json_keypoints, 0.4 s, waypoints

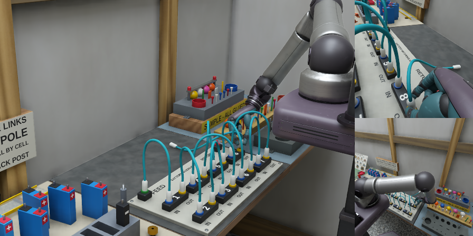R 380 -186 69, -31 36 -88, 75 66 1, 4, tips 13 32 124, 16 58 126, 7 44 65, -10 42 58, -22 41 53. Base. Camera -260 1218 714, 51 -79 -35, -83 -55 3
{"arm": {"points": [417.4, -229.6, 174.2, 371.3, -193.9, 68.6, 389.3, -177.9, 68.9], "thumb": [13.1, 31.9, 124.2], "index": [15.8, 57.8, 125.7], "middle": [6.7, 44.1, 65.3], "ring": [-10.2, 41.7, 58.1], "little": [-21.9, 41.2, 52.7]}, "base": [0.0, 0.0, 0.000]}

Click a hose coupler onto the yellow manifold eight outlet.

{"arm": {"points": [388.0, -204.7, 186.8, 373.6, -194.5, 67.7, 388.6, -181.3, 68.7], "thumb": [13.3, 40.8, 122.2], "index": [17.8, 48.8, 122.6], "middle": [6.7, 44.1, 65.4], "ring": [-10.2, 42.7, 57.1], "little": [-21.5, 41.2, 52.8]}, "base": [-0.2, 0.0, 0.000]}
